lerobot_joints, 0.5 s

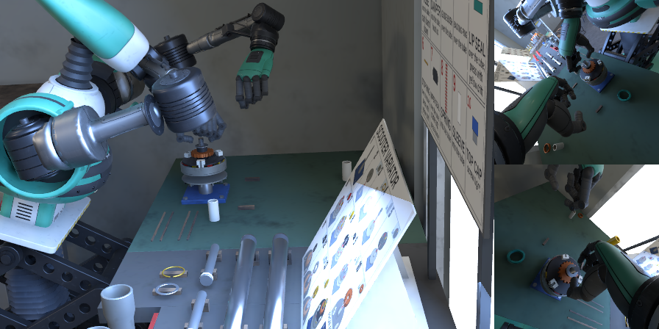R joints 125 5 -81 123 74 -108 113, 362 97 127, 1 -1 -100, 100 0 1, 20, tips 16 23 107, 17 71 108, 7 44 74, -10 40 66, -21 39 59. L joints 121 65 -81 101 133 -95 -65, 469 217 174, 1 1 -100, 34 94 1, 15, tips 17 -25 106, 17 -68 107, 6 -43 74, -10 -40 66, -22 -39 59. Torso joints 95. Base. Camera 623 -1530 626, -9 94 -32, 99 7 -7
{"right_j1.pos": 124.7, "right_j2.pos": 5.1, "right_j3.pos": -80.7, "right_j4.pos": 122.5, "right_j5.pos": 74.2, "right_j6.pos": -108.0, "right_j7.pos": 113.0, "right_grip.pos": 20, "right_thumb_x.pos": 16.3, "right_thumb_y.pos": 22.6, "right_thumb_z.pos": 106.7, "right_index_x.pos": 16.7, "right_index_y.pos": 70.8, "right_index_z.pos": 108.1, "right_middle_x.pos": 6.6, "right_middle_y.pos": 43.6, "right_middle_z.pos": 74.0, "right_ring_x.pos": -9.8, "right_ring_y.pos": 39.9, "right_ring_z.pos": 65.8, "right_little_x.pos": -21.5, "right_little_y.pos": 38.9, "right_little_z.pos": 59.0, "left_j1.pos": 121.3, "left_j2.pos": 65.0, "left_j3.pos": -80.6, "left_j4.pos": 100.6, "left_j5.pos": 133.3, "left_j6.pos": -94.5, "left_j7.pos": -65.5, "left_grip.pos": 16, "left_thumb_x.pos": 17.1, "left_thumb_y.pos": -25.5, "left_thumb_z.pos": 106.2, "left_index_x.pos": 17.5, "left_index_y.pos": -68.2, "left_index_z.pos": 107.4, "left_middle_x.pos": 6.5, "left_middle_y.pos": -43.3, "left_middle_z.pos": 74.2, "left_ring_x.pos": -9.7, "left_ring_y.pos": -40.1, "left_ring_z.pos": 65.8, "left_little_x.pos": -21.6, "left_little_y.pos": -38.9, "left_little_z.pos": 59.4, "t1.pos": 95.0, "forward.pos": 0.0, "left.pos": 0.0, "turn_left.pos": 0.0}

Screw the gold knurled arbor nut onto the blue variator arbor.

{"right_j1.pos": 124.1, "right_j2.pos": 6.0, "right_j3.pos": -76.1, "right_j4.pos": 122.6, "right_j5.pos": 75.5, "right_j6.pos": -111.7, "right_j7.pos": 110.8, "right_grip.pos": 21, "right_thumb_x.pos": 16.3, "right_thumb_y.pos": 23.0, "right_thumb_z.pos": 106.7, "right_index_x.pos": 16.6, "right_index_y.pos": 71.1, "right_index_z.pos": 108.2, "right_middle_x.pos": 6.6, "right_middle_y.pos": 43.6, "right_middle_z.pos": 73.7, "right_ring_x.pos": -9.9, "right_ring_y.pos": 39.9, "right_ring_z.pos": 65.7, "right_little_x.pos": -21.2, "right_little_y.pos": 39.0, "right_little_z.pos": 58.5, "left_j1.pos": 121.3, "left_j2.pos": 64.9, "left_j3.pos": -80.6, "left_j4.pos": 100.5, "left_j5.pos": 133.3, "left_j6.pos": -94.6, "left_j7.pos": -65.4, "left_grip.pos": 16, "left_thumb_x.pos": 16.5, "left_thumb_y.pos": -25.3, "left_thumb_z.pos": 106.6, "left_index_x.pos": 17.4, "left_index_y.pos": -68.3, "left_index_z.pos": 107.3, "left_middle_x.pos": 6.5, "left_middle_y.pos": -43.3, "left_middle_z.pos": 74.3, "left_ring_x.pos": -9.8, "left_ring_y.pos": -40.7, "left_ring_z.pos": 65.9, "left_little_x.pos": -21.4, "left_little_y.pos": -38.9, "left_little_z.pos": 59.5, "t1.pos": 94.3, "forward.pos": 0.0, "left.pos": 0.0, "turn_left.pos": 0.0}
